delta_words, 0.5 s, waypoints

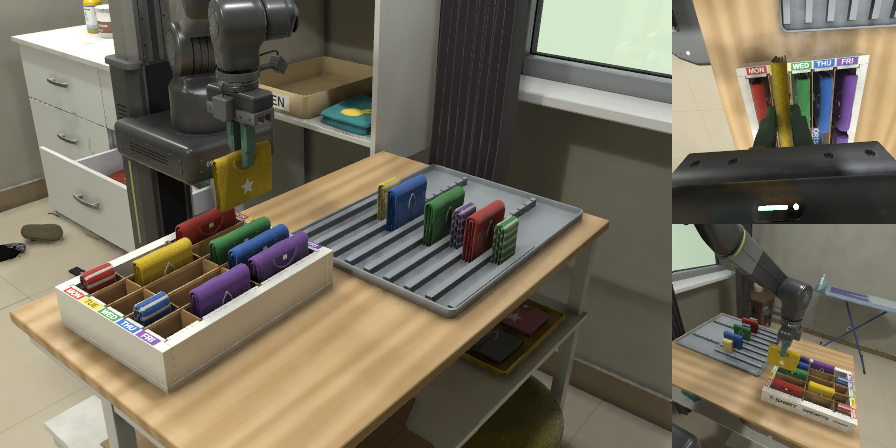R -154 429 1087, 0 100 0, 78 0 -63, 16. Base. Camera 638, 0 45 89, 100 -1 0

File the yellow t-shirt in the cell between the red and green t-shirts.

R left 36 down 11 near 33 tipaway 0 close 5 B500500500
